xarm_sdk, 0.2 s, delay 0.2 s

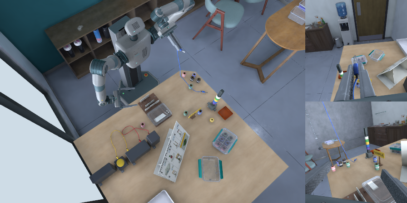R 411 -331 308, 50 84 -21, 78 -54 -33, 128. L 512 37 692, 87 -3 -49, -3 -100 0, 13. Base. Camera 1037 -690 1786, -30 27 -91, 69 72 -2
right.set_servo_cartesian([411.1, -331.3, 308.5, -122.4, -67.3, -0.2])
right.set_gripper_position(850)
left.set_servo_cartesian([511.9, 36.6, 692.1, 180.0, -60.8, -2.0])
left.set_gripper_position(84)
base.move(0.0, 0.0, 0.0)

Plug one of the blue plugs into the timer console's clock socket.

right.set_servo_cartesian([410.9, -331.3, 308.7, -122.6, -67.3, 0.0])
left.set_servo_cartesian([511.6, 36.5, 801.3, 179.3, -65.9, -8.7])
left.set_gripper_position(0)
base.move(-0.1, 0.0, 0.0)
